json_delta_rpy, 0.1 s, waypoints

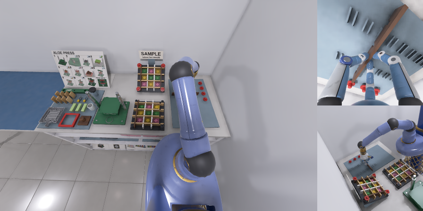R 599 -60 45, 0 -1 -100, 100 4 0, 11, tips 0 -12 147, 13 7 147, -13 7 147. Base. Head 1 57. Camera 10 153 735, 54 1 -84, 2 -100 0

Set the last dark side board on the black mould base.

{"arm": {"position": {"x": 0.1, "y": 0.1, "z": 12.7}, "rotation": {"roll": 0.0, "pitch": -0.5, "yaw": 0.5}, "grip": 0.00, "thumb": {"thumb_x": 0.0, "thumb_y": 11.4, "thumb_z": -5.5}, "index": {"index_x": -6.0, "index_y": -11.6, "index_z": -5.4}, "middle": {"middle_x": 6.0, "middle_y": -11.1, "middle_z": -5.3}}, "base": {"forward": -0.3, "left": 0.2, "turn_left": 0.0}, "head": {"pan": -0.8, "tilt": -0.4}}
